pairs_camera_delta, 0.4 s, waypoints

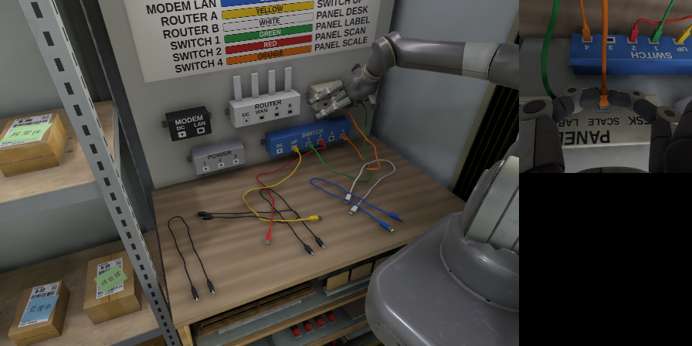R 300 -238 1145, -23 38 90, -93 20 -32, 7, tips 0 -18 158, 30 126 156, 0 12 158, -30 126 155. Base. Camera 711, -4 -81 -59

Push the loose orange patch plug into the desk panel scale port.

position x=-3 y=-11 z=+3 rotation rx=+0.3 ry=-1.0 rz=+0.9 grip=-7 thumb thumb_x=+0 thumb_y=+19 thumb_z=-14 index index_x=+0 index_y=+0 index_z=+0 middle middle_x=+0 middle_y=-28 middle_z=-19 ring ring_x=+0 ring_y=+0 ring_z=+0 | base forward=+0 left=+0 turn_left=+0.0
